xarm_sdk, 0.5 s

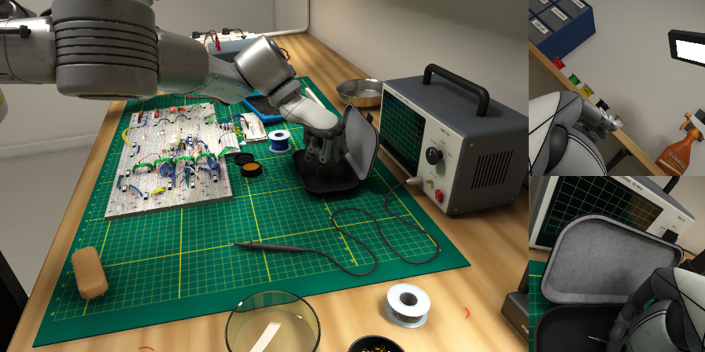R 767 -166 825, 3 -3 -100, 73 -68 4, 0, tips 18 43 122, 21 57 124, 7 48 68, -11 46 60. L 630 77 1205, 73 -68 10, -60 -71 -37, 104, tips 9 10 133, 25 -112 135, 7 -113 135, -11 -113 131. Camera 557 -792 1223, 12 84 -53, 98 -19 -8
right.set_servo_cartesian([766.9, -166.0, 825.4, 177.5, -0.1, 47.1])
right.set_gripper_position(0)
right.move_thumb(18.3, 42.6, 122.5)
right.move_index(20.7, 56.6, 124.0)
right.move_middle(7.0, 47.9, 68.4)
right.move_ring(-10.9, 45.8, 60.3)
left.set_servo_cartesian([630.2, 76.9, 1205.0, -74.2, -67.7, -147.5])
left.set_gripper_position(850)
left.move_thumb(8.8, 9.9, 133.1)
left.move_index(24.9, -112.5, 134.8)
left.move_middle(6.5, -112.5, 135.3)
left.move_ring(-11.4, -113.2, 131.3)

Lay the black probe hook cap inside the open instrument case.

right.set_servo_cartesian([766.9, -165.3, 810.7, 177.4, -0.3, 47.0])
right.move_thumb(18.3, 41.6, 122.5)
right.move_index(20.5, 57.6, 124.0)
right.move_middle(7.0, 47.4, 68.5)
right.move_ring(-10.9, 45.9, 60.3)
left.set_servo_cartesian([629.8, 77.3, 1205.2, -74.0, -67.6, -147.6])
